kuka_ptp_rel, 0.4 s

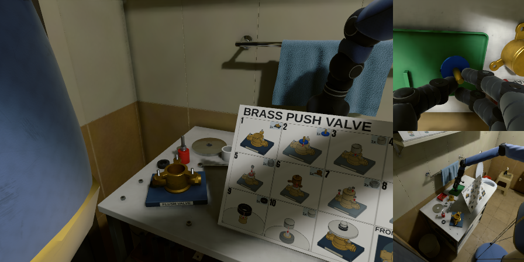R joints 77 47 -100 84 -54 -5 33, 869 -338 886, 19 17 -97, -5 98 17, 0, tips 0 -12 176, 15 14 178, -15 5 176. Torso joints 879. Camera 69 -281 1276, 84 36 -42, 37 -93 -4

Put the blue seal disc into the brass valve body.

PTP_REL {A1 2.96, A2 -0.95, A3 1.31, A4 6.38, A5 -4.27, A6 -0.48, A7 5.05}
SET_torso({t1 -1.6})
